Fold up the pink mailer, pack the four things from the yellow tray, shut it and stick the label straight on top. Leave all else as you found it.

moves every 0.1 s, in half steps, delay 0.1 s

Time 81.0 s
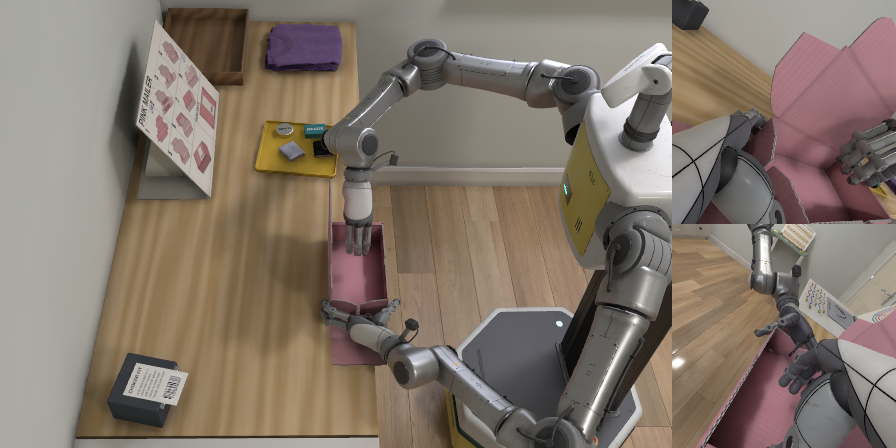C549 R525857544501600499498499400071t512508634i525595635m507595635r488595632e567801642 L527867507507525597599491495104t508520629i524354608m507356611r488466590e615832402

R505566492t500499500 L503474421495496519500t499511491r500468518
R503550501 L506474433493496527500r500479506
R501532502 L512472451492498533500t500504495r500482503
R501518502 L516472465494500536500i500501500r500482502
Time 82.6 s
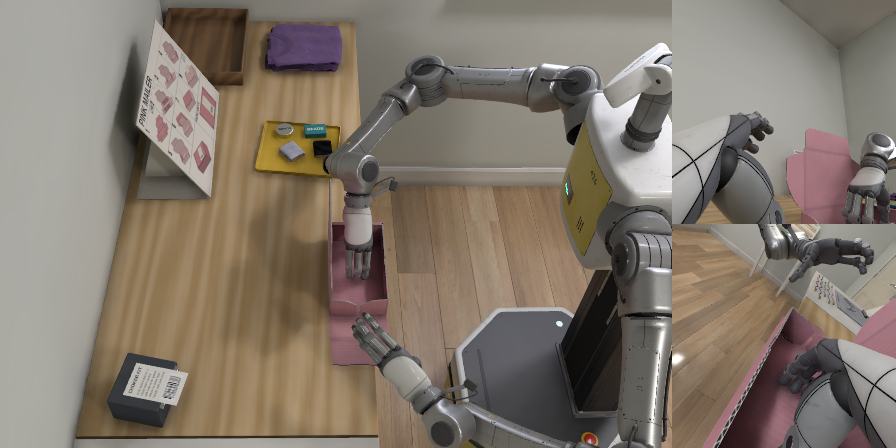C549 R526871540500600499498499400074t511505634i525596636m506595635r488596632e567810637 L536845469470534589564576492104t506535618i525361615m507360615r488368619e645832393

Rm500506501
L500498500
Ri500500501 Lt500499501i500501502m500501501
Rm499507502 Lt500495505i500506507m500504504r500501501
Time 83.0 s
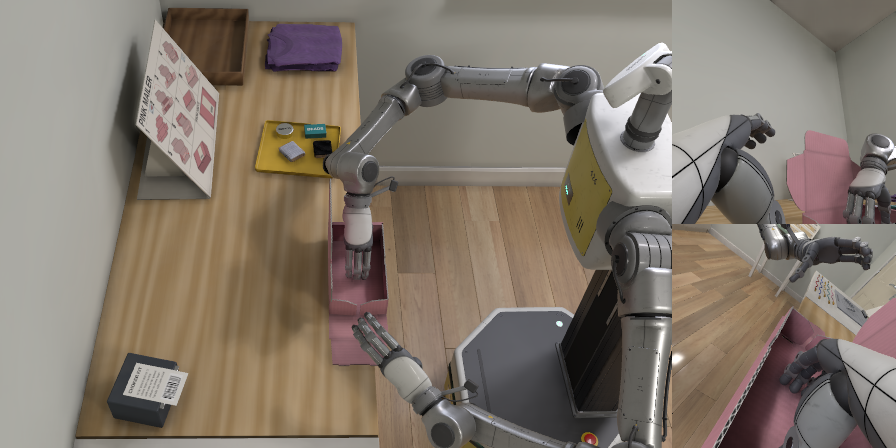C549 R525872540499600499497499400075t511505634i525597635m507595635r488596632e567810637 L536844469470534589563577492104t506535618i525364618m507363618r488364615e645832393

Lt501487510i500515512m500510508r500507506
Rt501505500i500499500 Lt502481512i500519513m500518513r500515512
R502518503 Lt502481510i500517510m500514511r500518513
Li500511506m500511508r500512509
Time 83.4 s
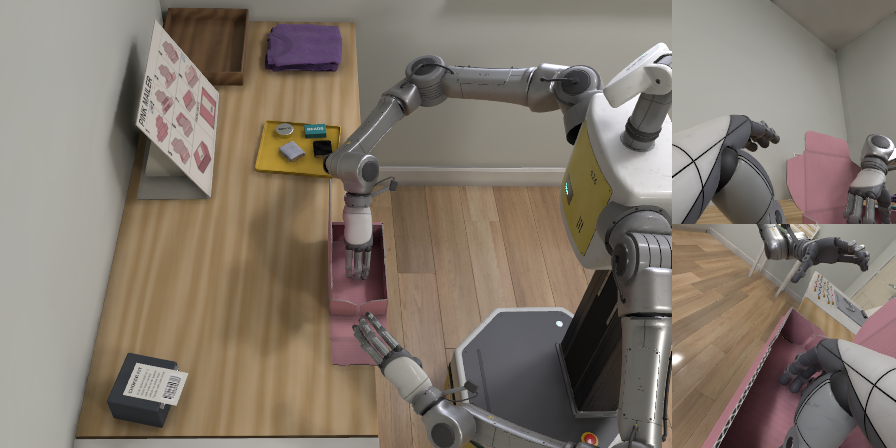C549 R525871540499600499497499400075t511505634i525597636m507595635r488596632e567810638 L536844469470534589563577492104t507523627i525376629m507373626r488370621e645832393

Lt501493503m500509505r500509505
Rt501505501m499507502 Lr500506503
Lm500504501
Rm499508502 L519520507509492492500t500497501i500503501m500504500r500506501
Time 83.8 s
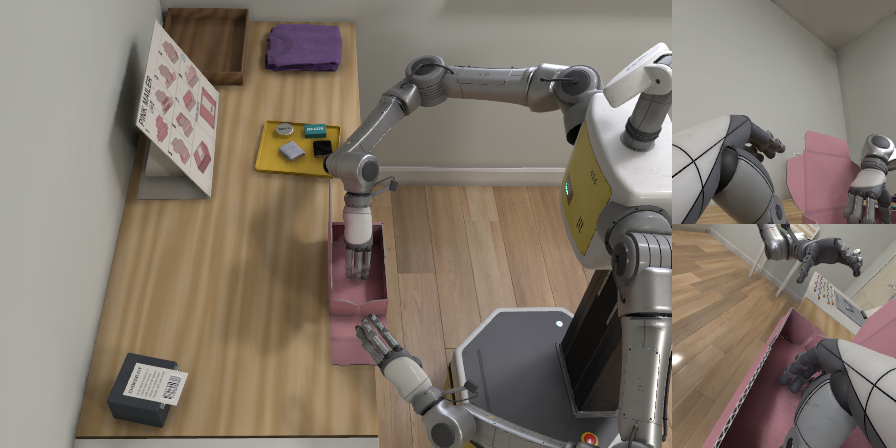C549 R525871541499600499498499400074t511505633i525596635m507596635r488596632e567810638 L536844469470534589563577492104t509510633i525388635m507386635r488385630e645832393

L552552515523480477500t501494501i500506501m500507500r500508500
R502518503m499508501 L576574521533470466500t501491501i500509500m500510500r500510500
L580576524535468462500t502489500i500509499m500511500r500510500
L572572526537470461500t502491500i500508499m500511500r500511500
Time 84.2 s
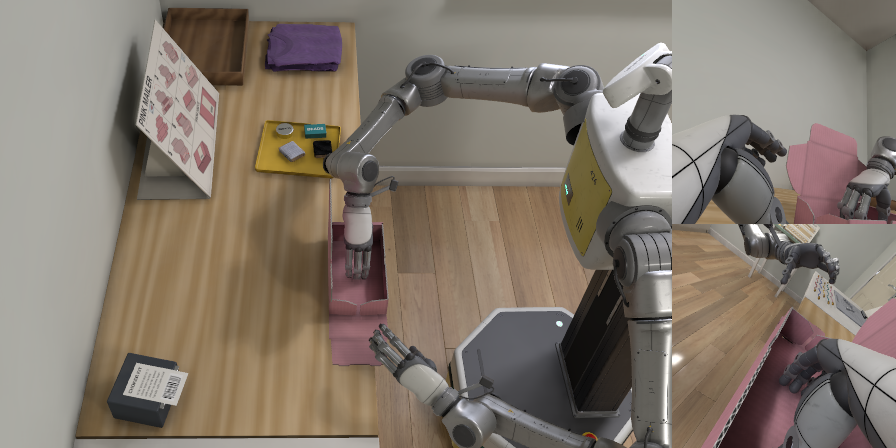C549 R525871541499600499497499400074t511506634i525596635m507596635r488596632e567810638 L546854471463526589574566512093t510504634i524395636m507394635r488394631e662844401

Rm499508501 L559572527540472462500t501492500i500509500m500511500r500511500
L541574524543476462500t501492500i500510500m500511500r500511500
L521574520546482465500t502490500i500511500m500511500r500511500
L504574514548484468500t501491500i500511500m500511500r500511500
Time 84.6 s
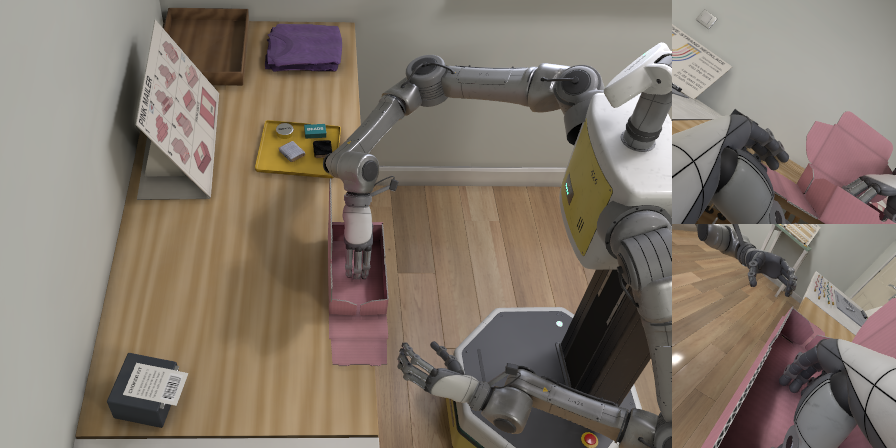C549 R525871541499600499498499400074t511506634i525596635m507597635r488596632e567810638 L558869477450512586583534544070t511493634i524407636m506408635r488407631e687860425

L489572509550486470500t501491500i500511500m500511500r500511500
Rm499506501 L474554511539490476500t502491500i500510500m500505500r500505500
L459522518519496489500t502491500i500505500m500505500r500505500
Rt501503500m499505501 L451502523t500498500m500502500r500503500
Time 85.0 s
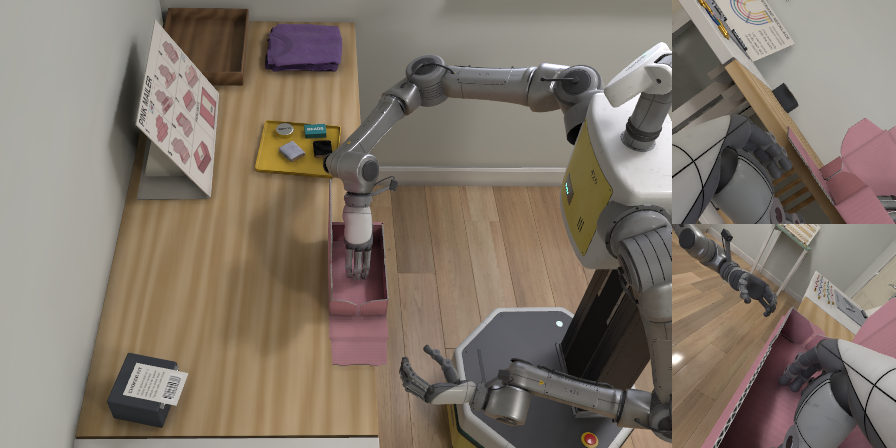C549 R525871541499600499497499400074t511506634i525596635m506598635r488596632e567810637 L556883479442493581582497558045t513482634i524420636m506420635r488420631e689868441

L448494522499500498500t501487497i500509498m500507498r500503500
L460494515t500499500i500502500m500502500
L479496504t500496500i500502500m500501500
Rm499504502 L492488498t500489498i500505499m500503500
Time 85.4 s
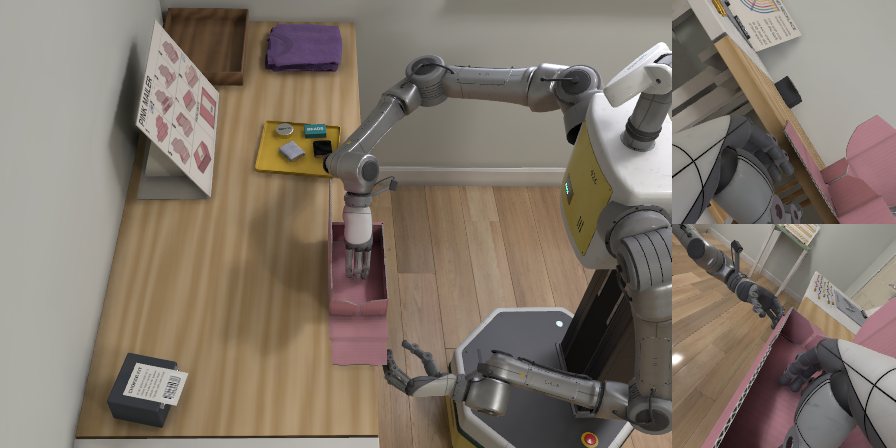C549 R525871541499600499498499400074t511506634i525596635m506598635r488596632e567810637 L546882484442493581581495558029t515472633i524428634m506425634r489423631e681873447

L495472496499498503500t500501500i500498500m500499500
L495454499492502502500
L496444500481508500500
Rm499504501 L494448501471512506500i501497501
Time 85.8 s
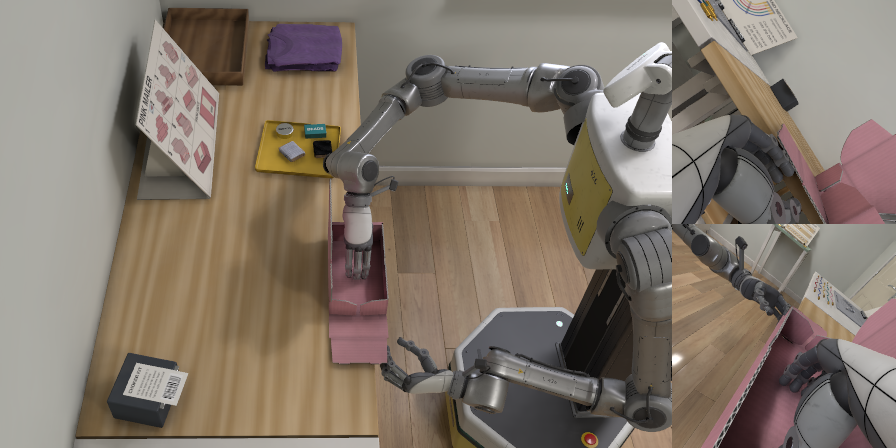C549 R525871541499600499498499400074t511506634i525596635m506597636r488596632e567810638 L544877483442494581582497558030t515471633i524426635m506425635r489423631e680873449

L489460502461514521500i501497501
Rm499503501 L486470504457516533500
L486476504456518536500
L484478505455518537500
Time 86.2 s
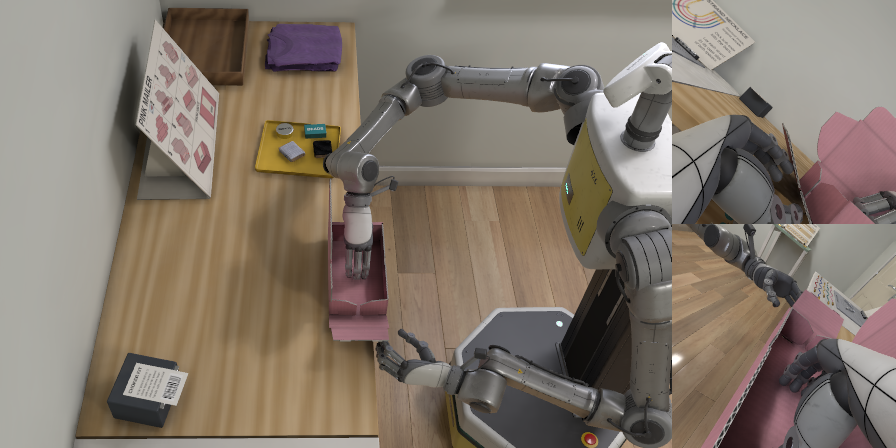C549 R525871541499600499498499400075t511506634i525596635m506597635r488596632e567810638 L542868484450510586585523547035t514475634i525424636m506424635r489423631e674870436

L482478509454520535500
L482478509454522533500
Rm500503501 L481478511456524532500
L481480511456526532500
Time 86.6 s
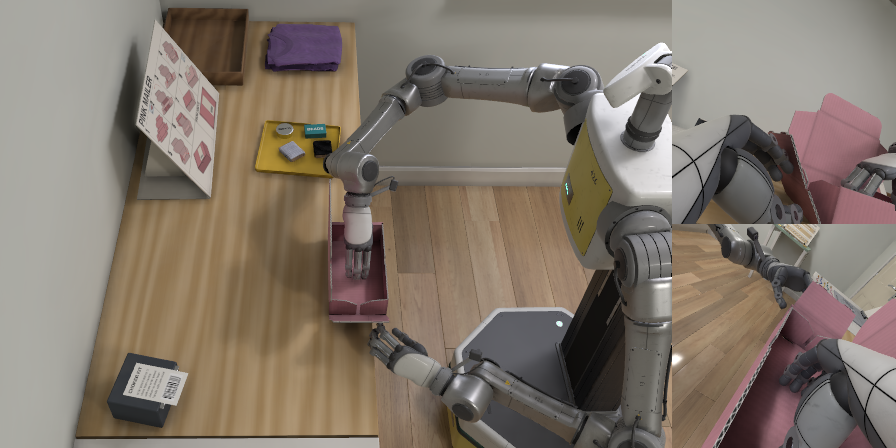C549 R525871541499600499498499400075t511506634i525596635m506597635r488596632e567810638 L539865485458528586580557520035t514475634i525424636m506424635r489423631e660860416

L481480514458530530500e410426433
Rt501504501 L480480517459532529500e404418442
Rm499502501 L479480520459534529500e399412449
L479480520459534529500
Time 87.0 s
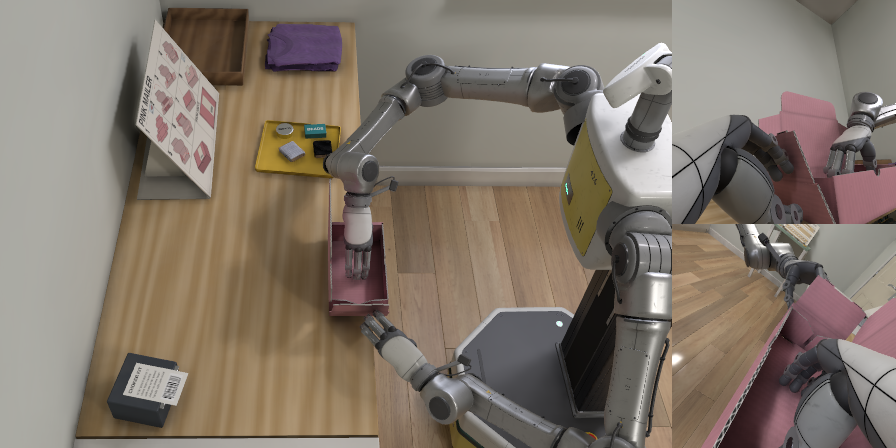C549 R525871540499600499497499400075t511505634i525596635m507597635r488596632e567810638 L535861488467547582564575483035t514475634i525424636m506424635r489423631e641844402

L478482521460536527500
L477482523462538526500
L478484525463540525500
Rm500503502 L483488527471536518500i500498500
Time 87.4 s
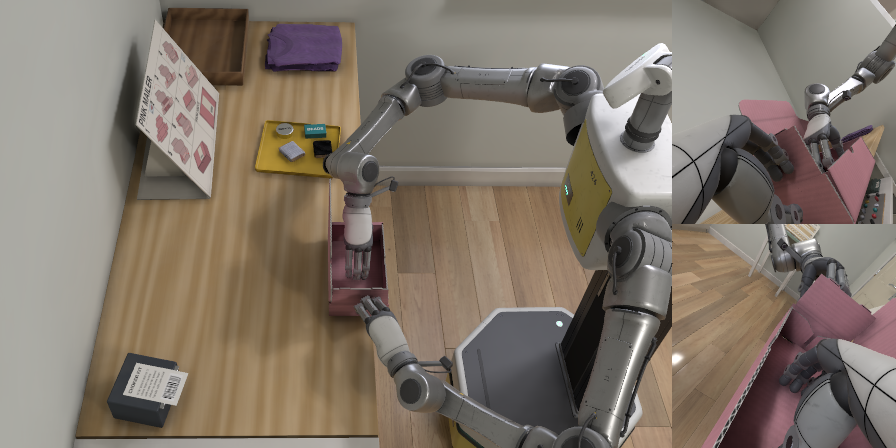C549 R525871540499600499497499400075t511505634i525596635m506596635r488596632e567810638 L531858492475564573537576446035t514475634i525424636m506424635r489423631e620825396

L489492528480528510500
L491496527487522501500
Rt501505500 L493500527489520497500
L494504529489520497500
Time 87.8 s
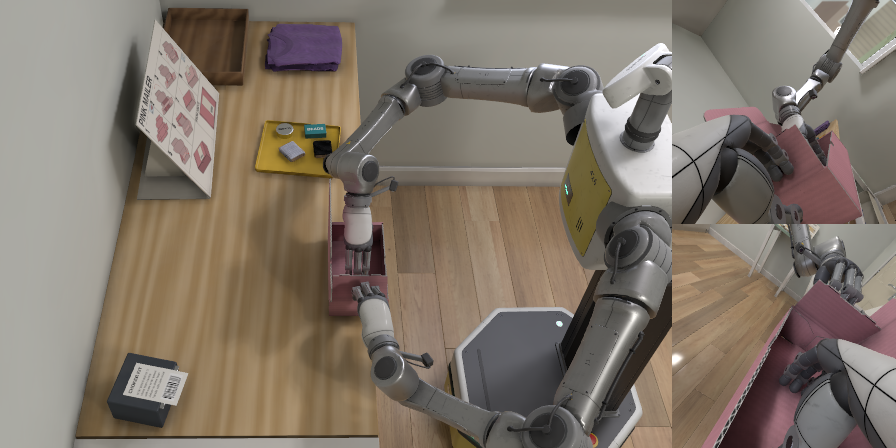C549 R525871540499600499497499400075t511505634i525596635m506596635r488596632e567810638 L528857496484574566517568428034t514475634i525426635m506424635r489423631e605813398

L494510529487522498500i501494501
Rt501506500 L493514527487522498500
L495518526490518499500i501492501
L497522523487512498500i501495501
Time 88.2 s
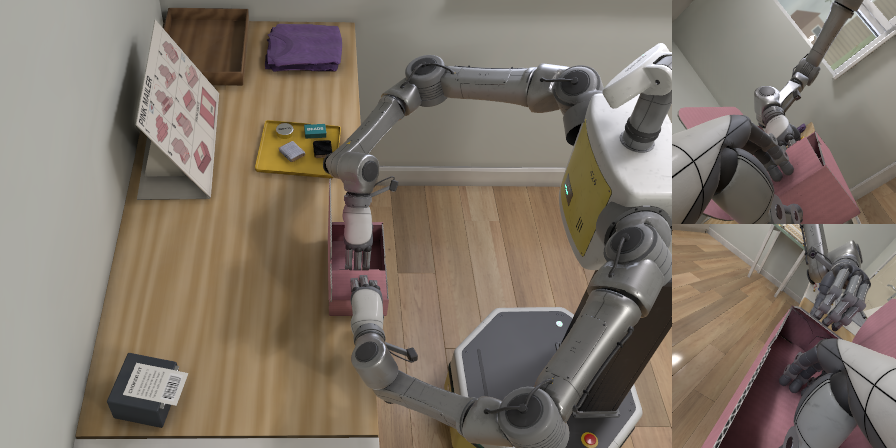C549 R525871540499600499497499400075t511505634i525596635m507596635r488596632e567810638 L527858501495579561505561421034t514475634i525424635m506424635r489423631e594807404

Rt501506501 L498522524483506499500i500501500
L500520523478502499500i500503500m500499501
Rm499502501 L501518518473500498500i499504500m500500501
L502514511476500498500m500501501
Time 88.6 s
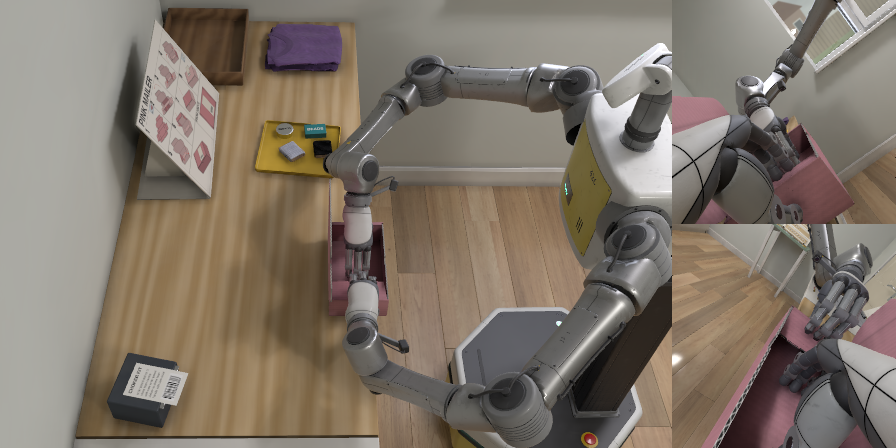C549 R525871541499600499497499400074t511506634i525596635m507597636r488596632e567810638 L527863505499586551500551414037t514475634i525422635m506422635r489423631e587804408

L500508504t500497500m500501500r500503500
Lt500493499i500503499m500502499r500504500
Lt500493499
Lt500493499i500504499m500503499r500501500
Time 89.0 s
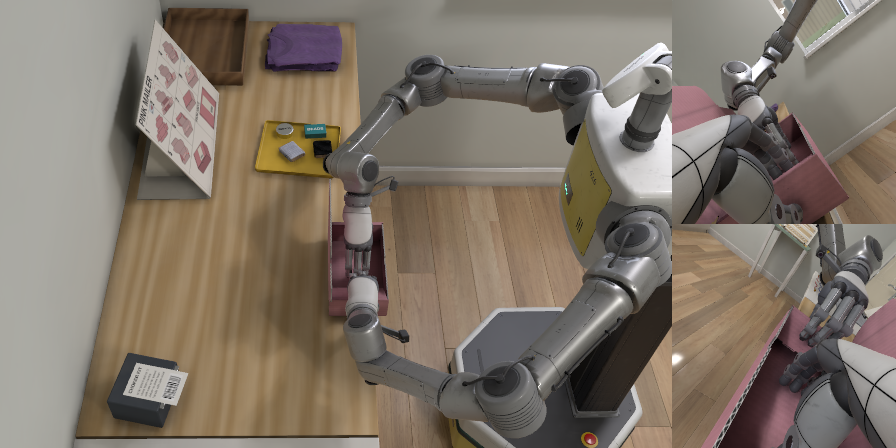C549 R525871541499600499497499400074t511506634i525596635m506597635r488596632e567810638 L527864506500591542501542409035t515474634i525423636m506422635r489425631e584799410

Lt500494499r500502499
Rt501506500 Lt500494499
Rm500501501 L499506503490498499500t500494499
L498510504474498499500t500494499r500501500
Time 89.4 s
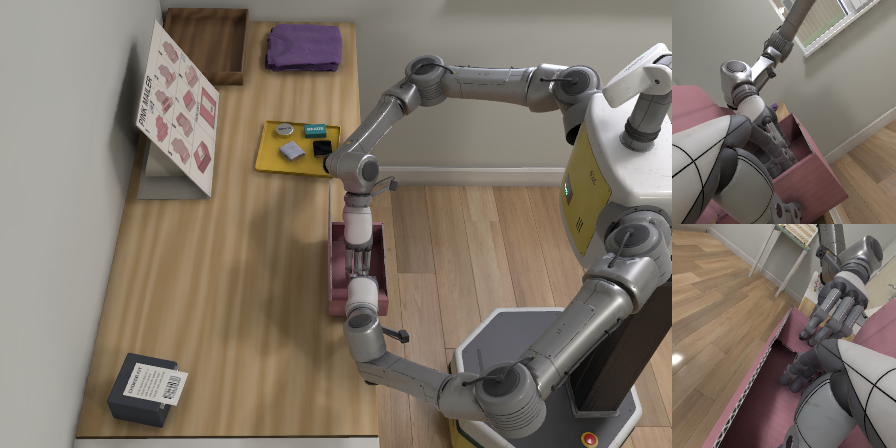C549 R525871541499600499497499400074t511506634i525596635m506597635r488596632e567810638 L527864505500591542501542409034t515473634i525423635m507423635r489426631e584799410

Rt501506500 L498512504465500500500t499496500
L499512505465500500500t499497500i500503500m500502500
L500512504467500499500t499496499i499504500m500503500r500502500
L499512503468500498500t499494499i499505500m500503500
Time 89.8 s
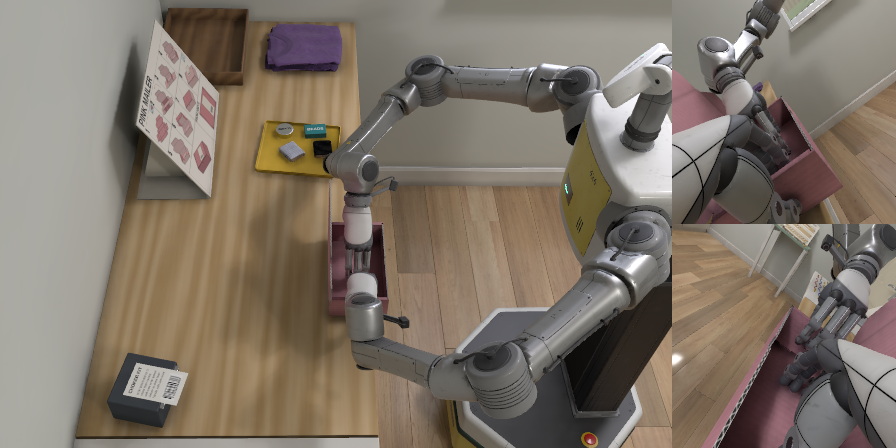C549 R525871541499600499497499400075t511506634i525596635m507597635r488596632e567810638 L527867505499598521501521402029t515470634i525425635m507425635r489426631e578787415

L498508501477500500500t499493498i499506499m500504499
Rm499500501 L500500496488500500500t499492498i500506499r500501500
L501496495t499492498i500506498m500504499r500501500
L499496494t498492498i500507498
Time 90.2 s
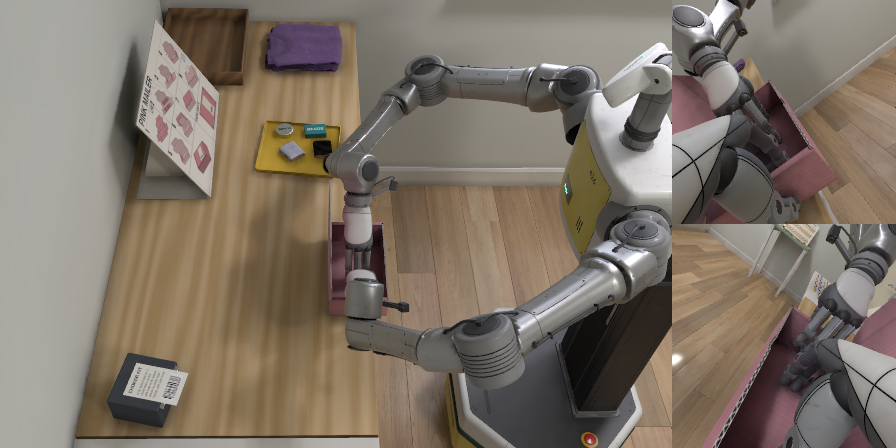C549 R525871541499600499497499400074t511506634i525596635m507597635r488596632e567810638 L526869505500600504502504400022t516466633i524428635m507427634r489428631e573778421

L499494494t498492498i499508498m500505499r500502500
Rm499499501 L500492493t498491498i499509498m500506499
L500492493t498491497i499511497m500507498r500503499
L499492491t498490497i499512497m499508498r500504499
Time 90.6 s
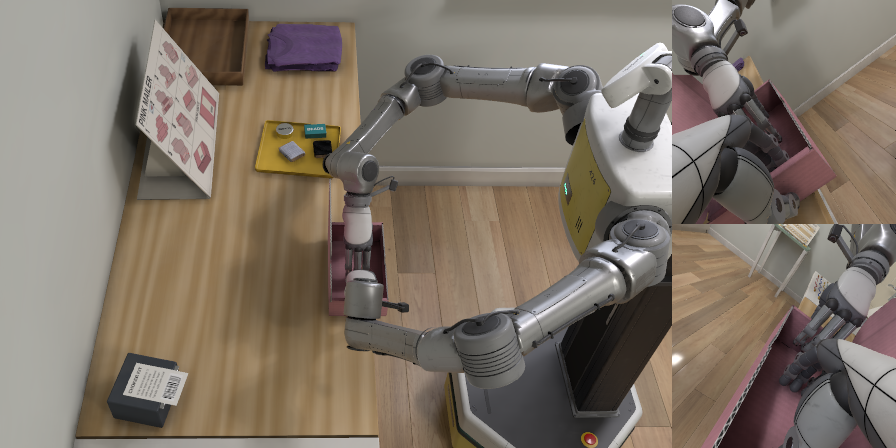C549 R525871541499600499497499400074t511506634i525596635m506598635r488596632e567810638 L526868504500600504501504400020t516463633i525428635m507427635r489428632e573777421

Lt497489496i499513497m499509497
Rm500497501 Lt497488496i499514497m499509497
Rt500503501m500496501 Lt497486495i499514496m500510496
Rt500502501m500495501 Lt497485495i498515496r500504499
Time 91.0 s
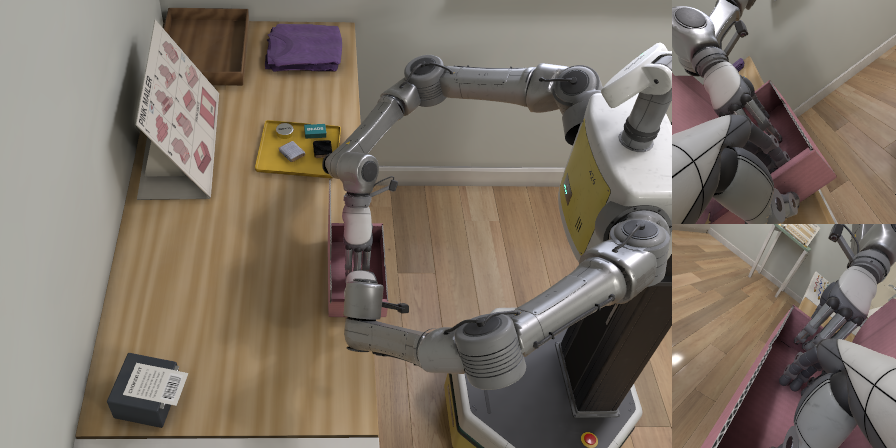C549 R525871540499600499498499400073t512508634i525596635m506599635r488596632e567810638 L526868503500600504501504400018t516463633i525429636m506428635r489429631e573777420

Lt497484494i498515495
Rm499494500 Lt497483494
Rt500501500m499494500 Lt497482493i498516495m500510497
Rm499493500 Lt497481493r500504499
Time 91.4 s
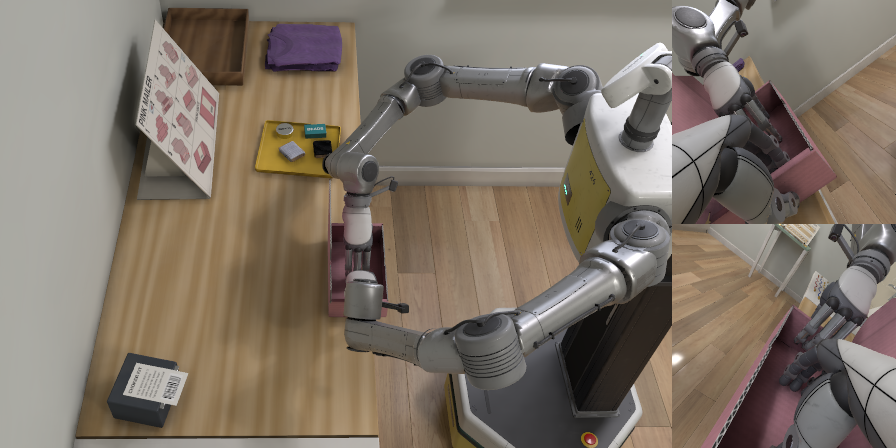C549 R525871540499600499497499400073t512508634i525596635m506598635r488596632e567810638 L526868503500600504501504400017t517462633i525429635m507429635r488430631e573777420

Rt500501500 Lt497480492i498517494m499510496
Rt500500501m500493500 Lt497479492m499511496
Rt500500501 Lt497477491i498519494m499512496r500505499
Rt500499500 L500494496t497476491i498519494m500512496
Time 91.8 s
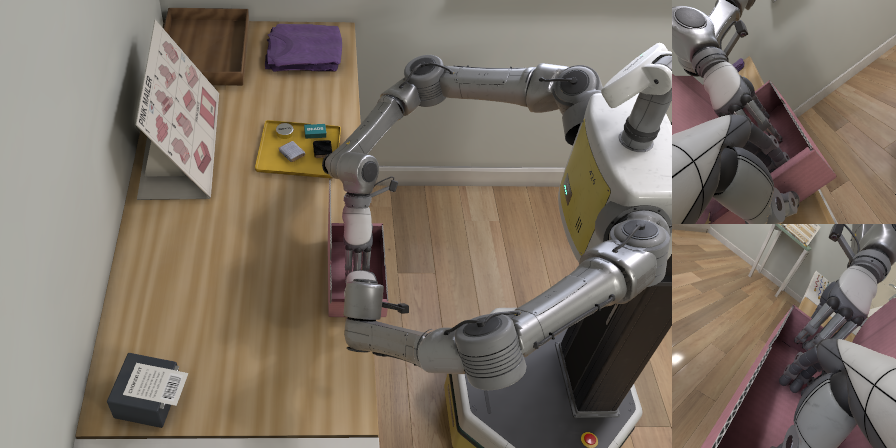C549 R525871540499600499497499400072t511507634i525596635m506595635r488596632e567809637 L526868503500600504501504400015t517462633i525431635m506430635r488431631e573777420

L501492497t497476490i498518494m500511496r500504499
L500490500t497475489i498517494m500510496r500504499
Rm500498501 L499488503t496476489i498515494m500508497
Ri500501500m500499501 Lt496475488i498515494
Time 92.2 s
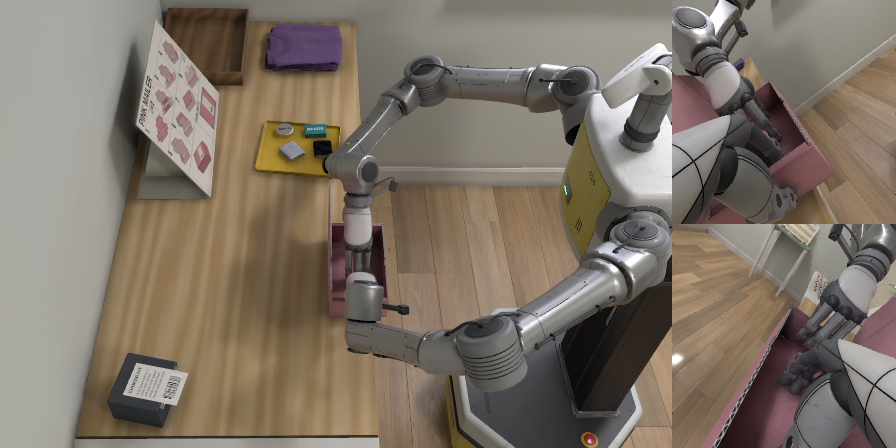C549 R525871540500600499497499400072t511506634i525595635m506593635r488596632e567810637 L526867502500600504501504400004t517457632i524437634m506437633r488436630e574776420

Rt500499500 Lt496473487i498516494m499509497r500502500
Rm501500501 Lt496472486i498517493
Lt496472486r500503499
Ri500502500m501501502 L501500502t496471486m500510496
L501508502t496471486r500503499
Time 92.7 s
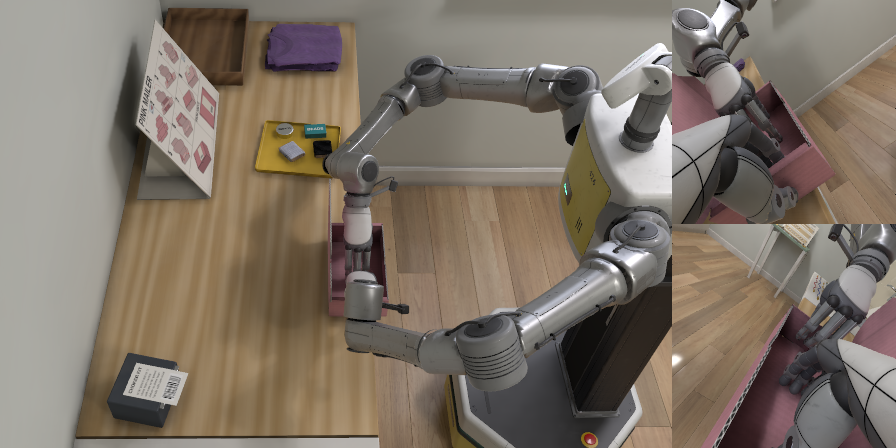C549 R525871540499600498497498400072t511506634i525595635m506594635r488596632e567810638 L526867502500600504501504400004t517458632i525438634m506437634r488437630e574776420

Ri500501500m501502502 L499512503t495470486
Rt500498500i500499500 L501514502t495470485
Rm501503501 L501518502t495470485
L501522502t495470485
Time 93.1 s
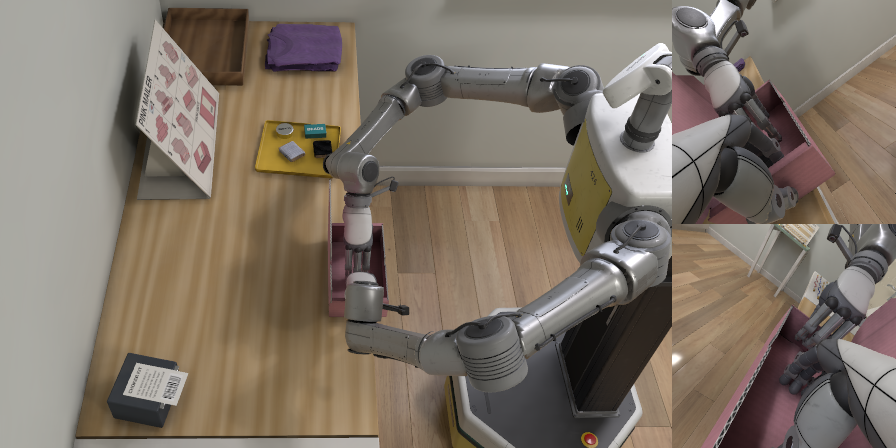C549 R525871540499600499497499400072t511507634i525597635m507594636r488596632e567810638 L526868502500600504502504400003t517458632i525438634m507438634r488437630e574777420

Rm500504501 L501528502t504468485i497518493m499508497
L501530502t504468485
Rt500497500m501505501 L501530502t504468485
Lt504468484
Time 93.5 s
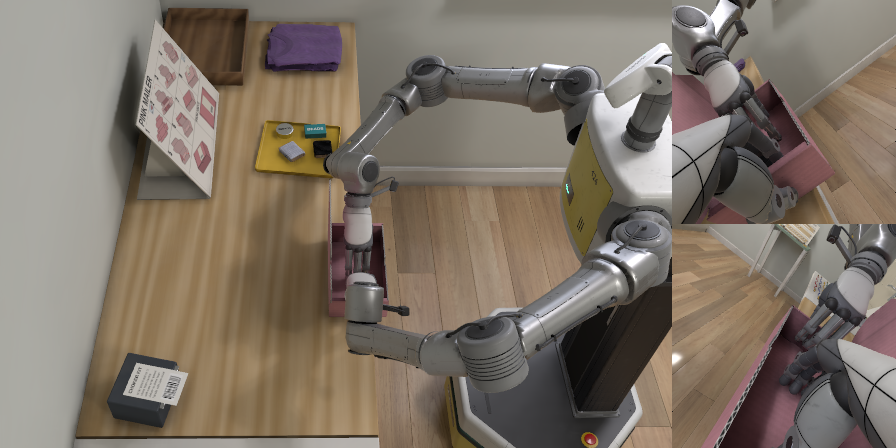C549 R525871540499600499497499400072t511507634i525596635m506594635r488596632e567810637 L526868502499600504502504400003t517458632i524439634m506438634r488437630e573778420

Rm501506501 Lt504468484
Rt499496500 Lt504468484
Lt503475489i498513494m500506497r500502500
Rm501507501 L501522502t501491497i500505498m500502499r500501500
L501516502t500501500i500499500m500499500r500499500
Rt499495500m501508500 L501512502
Li500499500m500499500r500498500
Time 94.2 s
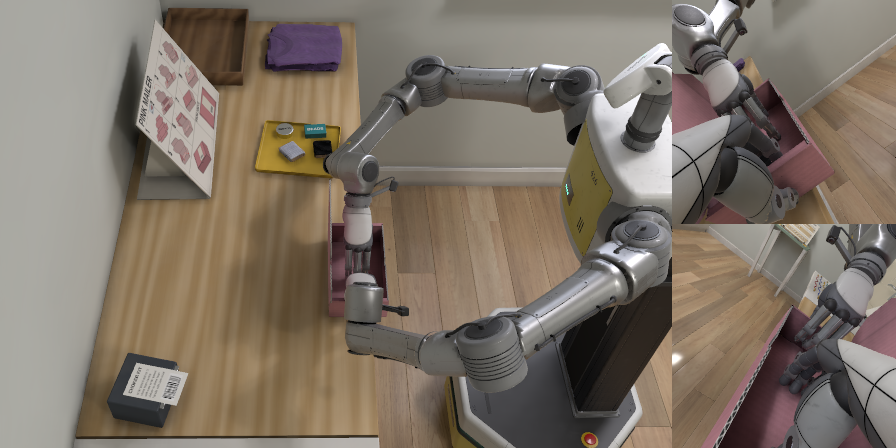C549 R525871540499600499497499400072t511507634i525596635m507594635r488596632e567810637 L526869502500600504501504400005t517459633i524438634m506438634r488437630e573778420

L503500501t500500499i500499500m500499500
Rt499494500m500506501 L503490501t500501499i500497500m500497500r500497500
L503464505t499507500i500492500m500493500r500493500
L503436505t498512501i500491501m500491501r500491501
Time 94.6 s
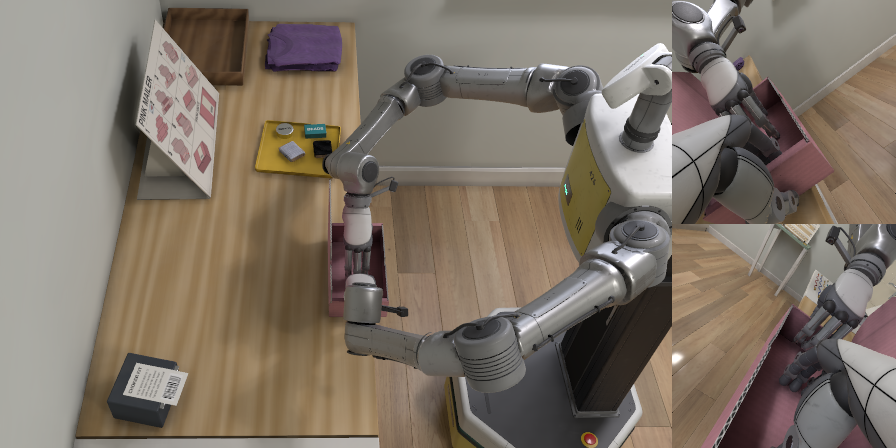C549 R525871540499600500497500400073t511507634i525596635m507597635r488596632e567809638 L526869502500600504501504400009t517461632i524436635m506436634r488435630e573778420

Rt499494499 L501424497507500500500
Rt499493499m500505501 L499432487516500500500t499506501
Rm500504501 L498462473519500500500i501499500
L499492468518500499500t500500501
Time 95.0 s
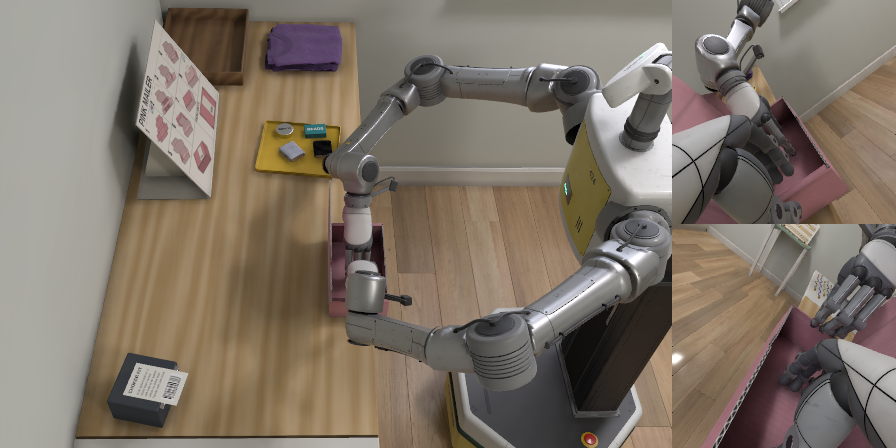C549 R525871540499600499497499400073t511507634i525596635m507598635r488596632e567809637 L526855502499600509501509400029t515472633i524427635m506427635r488426631e577771416

Rt499493500 L500512477511500498500
Rt499493500 L500522493
Rt499493500 L499522503
L501522502
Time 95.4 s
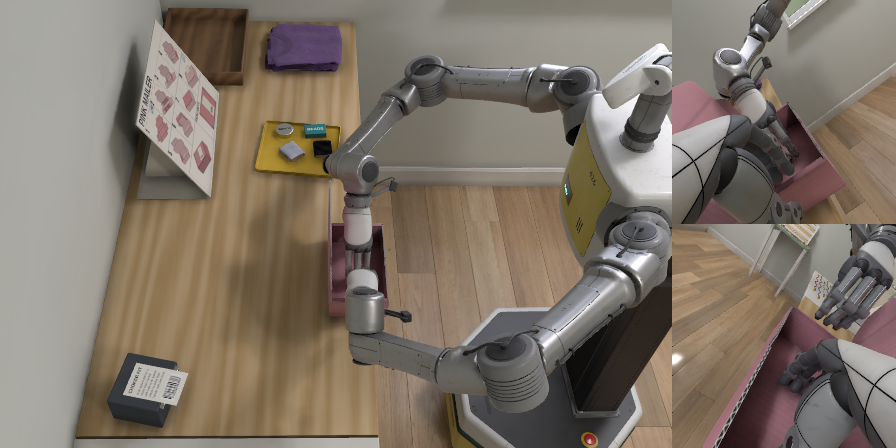C549 R525871540499600499497499400074t511506634i525596635m507596635r488596632e567810638 L526855497500598518501518402029t515472634i525427635m506427635r488426631e581777411

L501522502
Rm500504501 L502528499m501498502
Rt499493499 L502528499i500499500
Rt499496499m500502501 L501524497m501498504
